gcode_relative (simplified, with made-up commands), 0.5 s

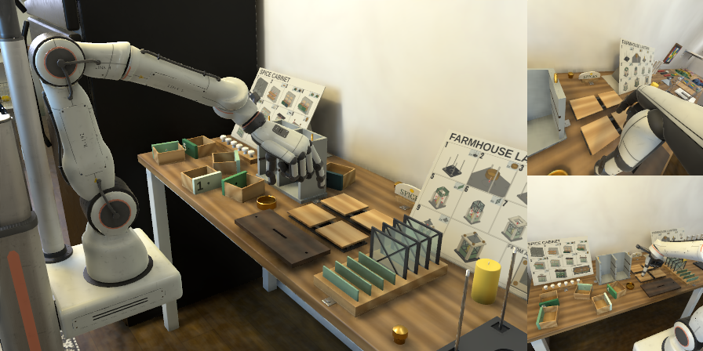R 539 -95 125, 22 9 -97, 59 -80 6, 81, tips 22 -3 177, 21 136 178, 9 62 105, -14 57 94, -30 55 84. Base. Camera -219 -1158 694, 48 78 -39, 85 -53 -2

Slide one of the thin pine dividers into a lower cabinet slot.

G91 G1 X8.8 Y-9.0 Z-28.3 A3.4 B-2.6 C-18.5 S80.7
